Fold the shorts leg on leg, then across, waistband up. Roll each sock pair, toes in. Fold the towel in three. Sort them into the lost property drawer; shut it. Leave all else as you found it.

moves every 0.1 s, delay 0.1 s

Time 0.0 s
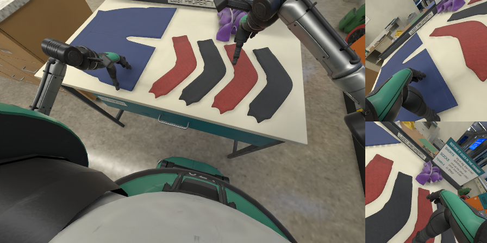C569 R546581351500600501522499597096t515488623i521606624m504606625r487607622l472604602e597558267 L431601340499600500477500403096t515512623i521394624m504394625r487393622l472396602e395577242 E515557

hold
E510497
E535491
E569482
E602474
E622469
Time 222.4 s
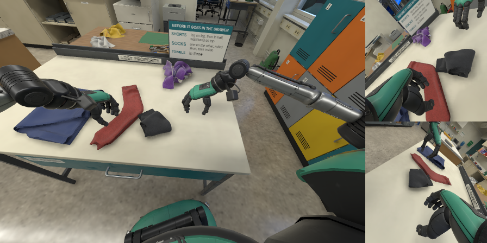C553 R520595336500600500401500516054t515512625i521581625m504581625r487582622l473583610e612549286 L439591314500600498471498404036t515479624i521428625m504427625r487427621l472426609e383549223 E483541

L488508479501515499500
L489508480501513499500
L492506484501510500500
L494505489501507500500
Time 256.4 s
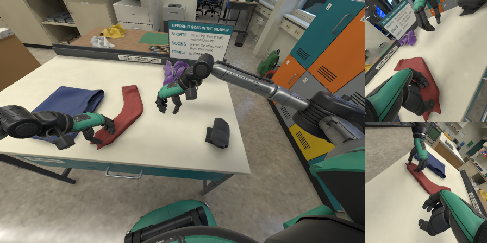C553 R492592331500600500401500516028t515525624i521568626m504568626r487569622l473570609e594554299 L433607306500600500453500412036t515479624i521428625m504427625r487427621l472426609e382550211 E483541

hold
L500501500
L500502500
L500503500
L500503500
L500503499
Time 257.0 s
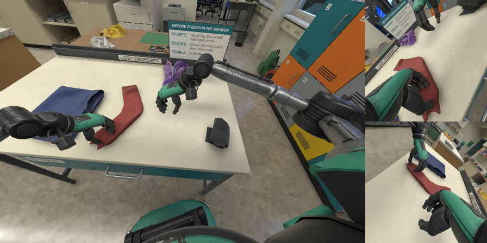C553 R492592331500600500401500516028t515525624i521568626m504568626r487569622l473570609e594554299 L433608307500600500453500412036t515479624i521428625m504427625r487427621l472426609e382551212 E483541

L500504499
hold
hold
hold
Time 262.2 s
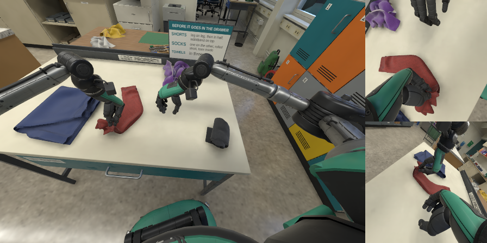C553 R492592331500600500401500516028t515525624i521568626m504568626r487569622l473570609e594554299 L439600318475584452461446426000t514460625i521448626m503449625r487453621l473451610e400550253 E483541

L505505509494500504500
L504504506496500503500
L502502503i497524488
L501501501
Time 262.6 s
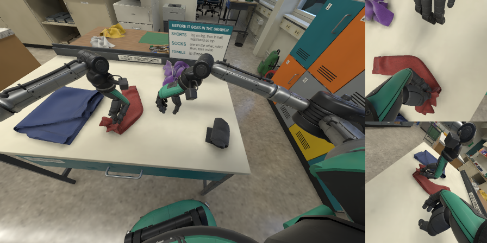C553 R492592331500600500401500516028t515525624i521568626m504568626r487569622l473570609e594554299 L441601321472579445463438431000t514459625i521448626m503449626r487453621l473451610e405550258 E483541

hold
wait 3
L501501501
L502502503
L502502504500501501500
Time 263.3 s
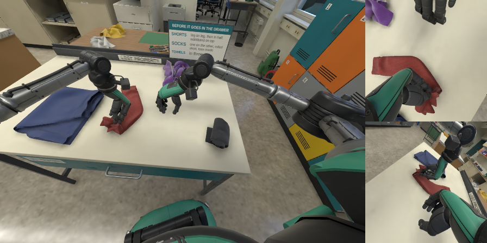C553 R492592331500600500401500516028t515525624i521568626m504568626r487569622l473570609e594554299 L441602322472579445463438430000t514459625i522448626m503449626r487453621l473451610e406550258 E483541

L502501504
hold
L501500501
L500500500
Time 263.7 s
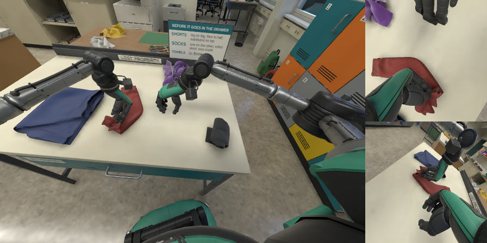C553 R492592331500600500401500516028t515525624i521568626m504568626r487569622l473570609e594554299 L442602323471578445463438431000t514459625i522448626m503449626r487453621l473451610e407550259 E483541

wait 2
Lt506463480i497523489m502511494
Lt504477489i498512495m501503497r500494501l499495500
Lt502500497i499495498m500491499r499486501l498487501
Lt501514500i499486500m499488500r500485500l500484500
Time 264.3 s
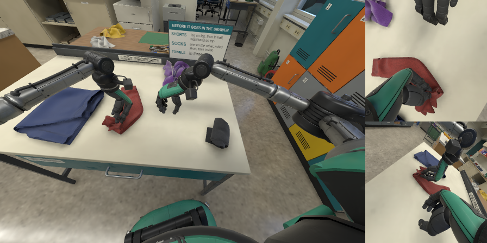C553 R492592331500600500401500516028t515525624i521568626m504568626r487569622l473570609e594554299 L442602323471579446463438431000t514459624i522445626m504446625r487446622l472445610e407550259 E483541

Lt501517500i499484500m500485500r501485500l500487500
Li500489499m500490500r501492500l501494499
Lt500505500i500497499m500496500l501495499
hold
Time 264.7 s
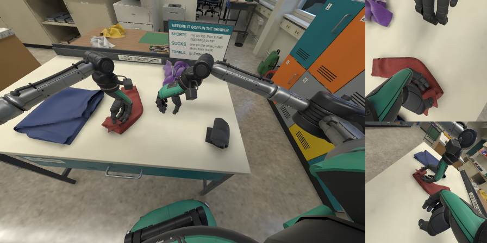C553 R492592331500600500401500516028t515525624i521568626m504568626r487569622l473570609e594554299 L442602323471579446463438431028t515475624i521431625m504432625r488433622l472432609e407550259 E483541

Li500501500
Lt500499500l500499500
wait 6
L501499501502500499500t500505500i500495500m500495500r500494499l500495500
L501499502504500497500t500506500l500494500
L502499503507500496500m500496500r500495500
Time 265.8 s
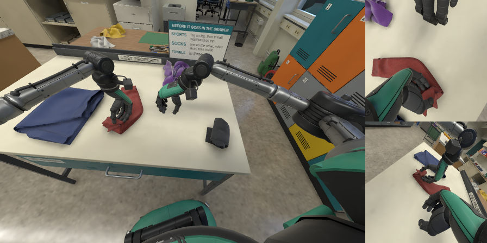C553 R492592331500600500401500516028t515525624i521568626m504568626r487569622l473570609e594554299 L442602324471580447463440430032t515476624i521430625m504429625r488429622l473427609e406551259 E483541

L502499503509500495500
L503499504511500493500
L503499504512500492500
L502499504513500492500e485503484
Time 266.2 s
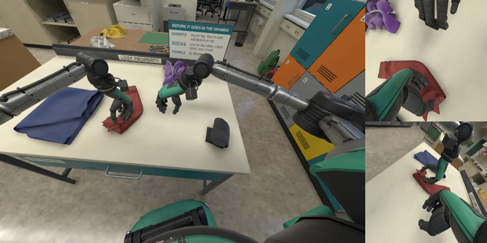C553 R492592331500600500401500516028t515525624i521568626m504568626r487569622l473570609e594554299 L443602326478588459458453422037t515480624i521427625m504427625r487426622l473424609e402553254 E483541

L502499504513499493500
L502500503513499493500
L502501503513500492500
L502501503513500492500
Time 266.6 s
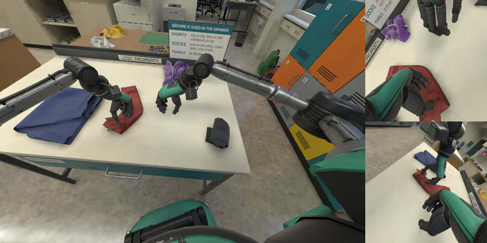C553 R492592332500600500401500516028t515525624i521568626m504568626r487569622l473570609e594554299 L444603328487596476455473415037t515480624i521427625m504427625r487426622l473424609e396555246 E483541

L502501503513500492500
L503502504513500492500
L504502506513500492500
L505502508513500493500
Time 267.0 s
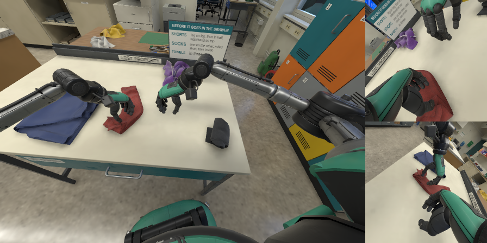C553 R492592332500600500401500516028t515525624i521568626m504568626r487569622l473570609e594554299 L446603331498600495453494412038t515480624i521427625m504427625r487426622l473424609e393558239 E483541

L505502510513500493500
L505502510513500492500
L505501509512500493500
L505497507509500495500
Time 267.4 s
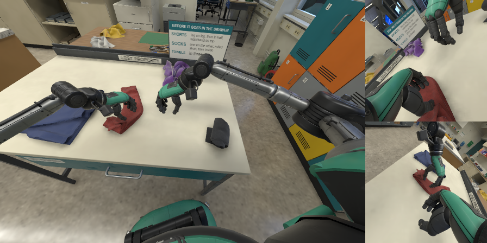C553 R492592331500600500401500516028t515525624i521568626m504568626r487569622l473570609e594554299 L448604336508599513453515413038t515480624i521427625m504427625r487426622l473424609e392562234 E483541

L504491506505500497500
L503487505503500498500
L502485504502500499500
L500487500
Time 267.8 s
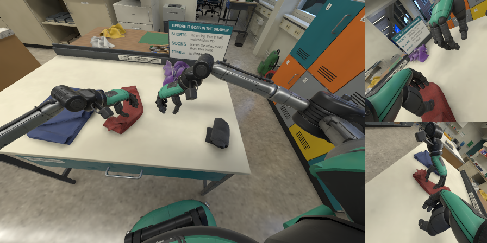C553 R492592331500600500401500516028t515525624i521568626m504568626r487569622l473570609e594554299 L450601338512597521454524414038t515480624i521427625m504427625r487426622l473424609e392562234 E483541

L498489496501500499500
L495491492
L494491489501500499500
L493492487501499500500
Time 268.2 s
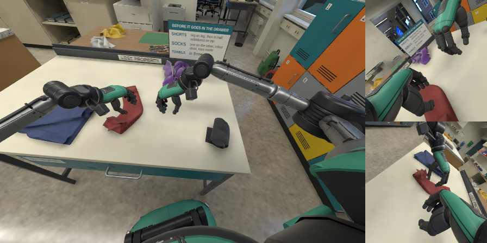C553 R492592331500600500401500516028t515525624i521568626m504568626r487569622l473570609e594554299 L449596337512597522454525415038t515480624i521427625m504427625r487426622l473424609e390560231 E483541

L493493486501500499500
L492495486501500499500
L492497486
L493499487501500500500
